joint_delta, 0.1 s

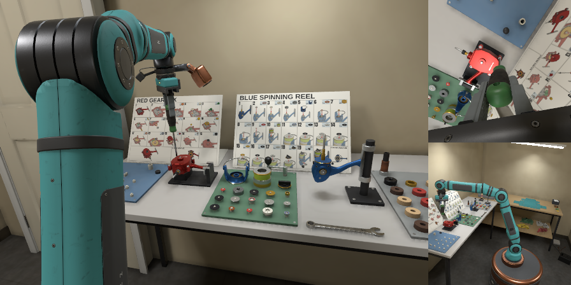R joints -17 17 73 0 89 62, 797 226 238, 0 0 -100, 71 71 0, 31. Base. Camera -18 -216 430, 89 31 -33, 31 -95 -7

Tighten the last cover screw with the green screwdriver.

R501497504503496134469 B500500500
